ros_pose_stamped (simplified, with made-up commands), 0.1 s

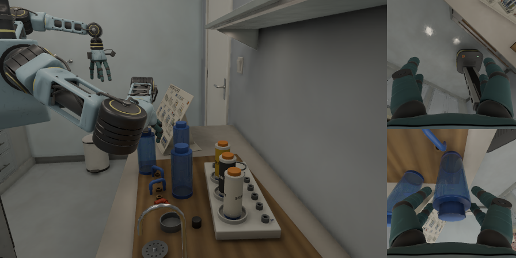R 398 -164 150, 21 37 -91, -87 49 0, 71, tips 19 -43 131, 19 44 131, -19 44 131, -19 -44 131. L 448 319 325, 0 0 -100, 0 -100 0, 112, tips 19 66 131, 19 -66 131, -19 -66 131, -19 66 131. Base. Camera -50 -930 470, 63 71 -32, 74 -67 0
right_pose: {position: {x: 0.3982, y: -0.1643, z: 0.1495}, orientation: {x: -0.491, y: 0.844, z: 0.109, w: 0.188}}
right_gripper: {position: 0.0708}
right_thumb: {thumb_x: 0.0185, thumb_y: -0.0433, thumb_z: 0.1307}
right_index: {index_x: 0.0186, index_y: 0.0437, index_z: 0.1311}
right_middle: {middle_x: -0.0186, middle_y: 0.0439, middle_z: 0.1308}
right_ring: {ring_x: -0.0186, ring_y: -0.0438, ring_z: 0.1309}
left_pose: {position: {x: 0.4476, y: 0.3194, z: 0.3251}, orientation: {x: 1.000, y: 0.001, z: -0.001, w: 0.000}}
left_gripper: {position: 0.1117}
left_thumb: {thumb_x: 0.0186, thumb_y: 0.0661, thumb_z: 0.1310}
left_index: {index_x: 0.0186, index_y: -0.0661, index_z: 0.1310}
left_middle: {middle_x: -0.0186, middle_y: -0.0661, middle_z: 0.1310}
left_ring: {ring_x: -0.0186, ring_y: 0.0661, ring_z: 0.1310}
base: {forward: 0.0000, left: 0.0000, turn_left: 0.000}

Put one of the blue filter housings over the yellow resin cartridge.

right_pose: {position: {x: 0.3983, y: -0.1641, z: 0.1428}, orientation: {x: -0.491, y: 0.844, z: 0.108, w: 0.188}}
right_gripper: {position: 0.0714}
right_thumb: {thumb_x: 0.0185, thumb_y: -0.0435, thumb_z: 0.1307}
right_index: {index_x: 0.0186, index_y: 0.0436, index_z: 0.1310}
right_middle: {middle_x: -0.0186, middle_y: 0.0442, middle_z: 0.1307}
right_ring: {ring_x: -0.0186, ring_y: -0.0439, ring_z: 0.1309}
left_pose: {position: {x: 0.4476, y: 0.3196, z: 0.3250}, orientation: {x: 1.000, y: 0.001, z: -0.001, w: 0.001}}
